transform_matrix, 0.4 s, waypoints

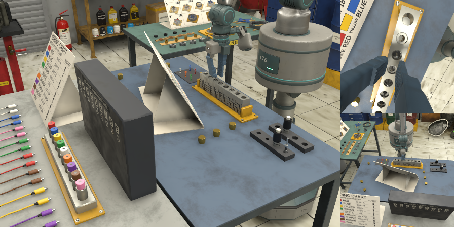R 510 87 114, -2 0 -100, -100 0 2, 20. Base. Camera 1344 1219 726, -40 -77 -50, -88 48 -2
matrix: 0.005 -1.000 -0.017 0.510 -1.000 -0.005 -0.005 0.087 0.005 0.017 -1.000 0.114; gripper: 0.020
base: 0.000 0.000 0.000

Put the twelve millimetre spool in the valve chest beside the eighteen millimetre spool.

matrix: 0.004 -1.000 -0.013 0.526 -1.000 -0.004 -0.008 0.243 0.008 0.013 -1.000 0.114
